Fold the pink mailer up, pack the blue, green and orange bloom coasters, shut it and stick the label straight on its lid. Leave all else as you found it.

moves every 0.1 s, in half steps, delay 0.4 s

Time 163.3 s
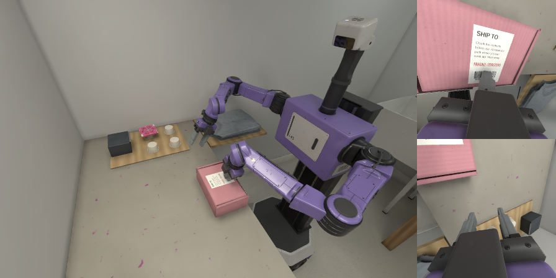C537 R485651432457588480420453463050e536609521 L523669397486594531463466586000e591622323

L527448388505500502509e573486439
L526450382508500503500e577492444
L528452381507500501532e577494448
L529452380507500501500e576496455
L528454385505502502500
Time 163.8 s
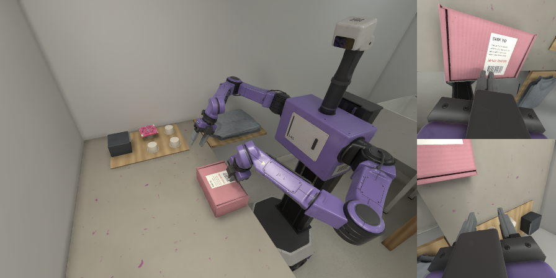C537 R485651431457588480420453463050e536609521 L527658384486593533463464586011e598619315

L519466418
L511482457
hold
hold
hold
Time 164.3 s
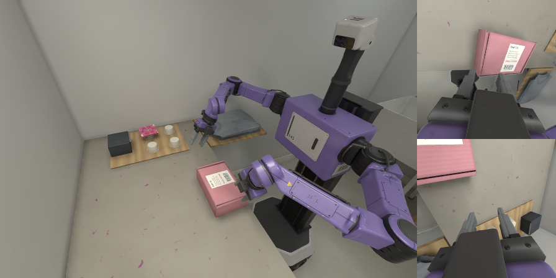C537 R485651431457588480420453463050e536609521 L532648359484591538464459584050e614617305

hold
hold
L499500498
hold
hold
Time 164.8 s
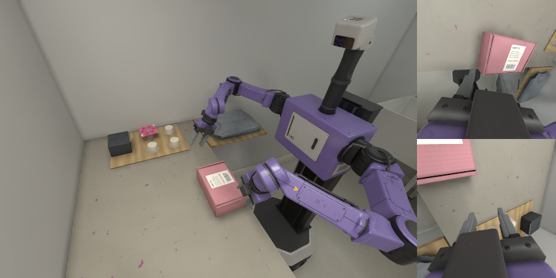C537 R485651432457588480420453463050e536609521 L533647356484591538464459584050e617616303

hold
hold
hold
hold
hold
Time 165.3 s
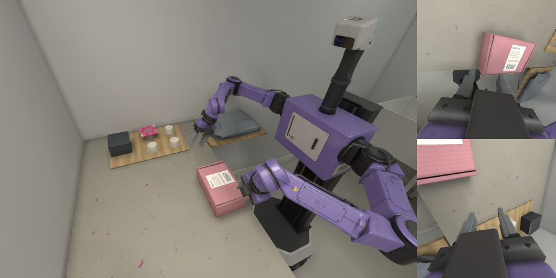C537 R485651431457588480420453463050e536609521 L533647356484591538464459584050e617616303

hold
hold
hold
hold
hold
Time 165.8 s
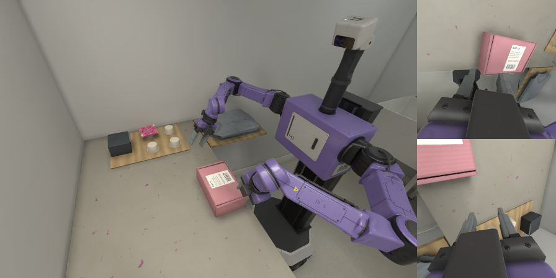C537 R485651431457588480420453463050e536609521 L533647356484591538464459584050e617616303

done
